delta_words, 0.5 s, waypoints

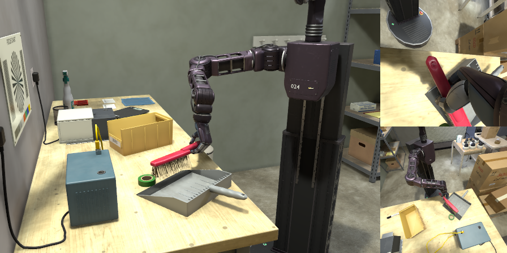R 11 469 1181, -61 78 15, 67 61 -43, 2, tips 13 26 103, 16 41 104, 3 38 102, -10 41 102, -24 47 91. Camera 556, 0 30 95, 100 0 0

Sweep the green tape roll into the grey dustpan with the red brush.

R right 48 down 32 away 12 tipnear 3 cw 4 tipright 2 close 2t501524491i501490495m502497498r502487492l502497499
